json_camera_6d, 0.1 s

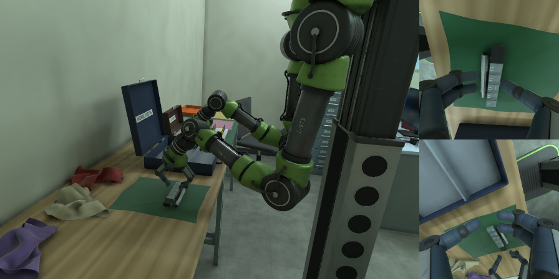R -49 45 1150, -9 97 22, 87 19 -46, 24, tips 0 -21 129, 12 20 131, -12 20 131. L -126 173 958, -4 94 33, -98 -10 15, 35, tips 0 26 130, 12 -25 130, -12 -25 130. Base. Camera 1356, 5 -95 -31
{"right": {"position": [-0.049, 0.045, 1.150], "rotation": [0.489, -0.148, 0.860, 0.867, 0.187, -0.461], "gripper": 0.024, "thumb": [0.000, -0.021, 0.129], "index": [0.012, 0.020, 0.131], "middle": [-0.012, 0.020, 0.131]}, "left": {"position": [-0.126, 0.173, 0.958], "rotation": [-0.177, 0.318, -0.932, -0.983, -0.099, 0.153], "gripper": 0.035, "thumb": [0.000, 0.026, 0.130], "index": [0.012, -0.025, 0.130], "middle": [-0.012, -0.025, 0.130]}, "base": [0.000, 0.000, 0.000]}

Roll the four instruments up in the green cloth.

{"right": {"position": [-0.049, 0.045, 1.150], "rotation": [0.489, -0.148, 0.860, 0.867, 0.187, -0.461], "gripper": 0.024, "thumb": [0.000, -0.021, 0.129], "index": [0.012, 0.020, 0.131], "middle": [-0.012, 0.020, 0.131]}, "left": {"position": [-0.113, 0.164, 0.915], "rotation": [-0.178, 0.334, -0.926, -0.983, -0.101, 0.152], "gripper": 0.035, "thumb": [0.000, 0.026, 0.130], "index": [0.012, -0.025, 0.130], "middle": [-0.012, -0.025, 0.130]}, "base": [0.000, 0.000, 0.000]}
